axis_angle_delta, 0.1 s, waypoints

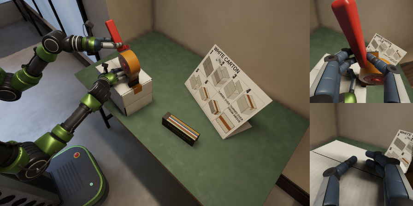R 642 22 209, 94 27 -19, 32 -90 30, 19, tips 0 -18 146, 12 18 147, -12 17 146. L 621 4 386, 93 -2 -36, 10 -95 31, 17, tips 0 19 145, 12 -18 148, -12 -13 146. Base. Camera 358 -618 855, 35 47 -81, 80 -60 0

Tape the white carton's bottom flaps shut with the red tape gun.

right position: 0.1 -0.2 -0.3; rotation: -0.44 -0.07 -0.89 1.7; gripper: 2.1; thumb: 0.0 -0.2 0.0; index: 0.0 0.1 0.0; middle: 0.0 0.0 0.0
left position: 0.1 -0.1 -0.1; rotation: 0.98 0.19 0.06 0.8; gripper: 0.2; thumb: 0.0 -2.2 -0.9; index: 0.0 2.6 -1.2; middle: 0.0 1.5 -0.7
base: 0.0 0.0 0.0
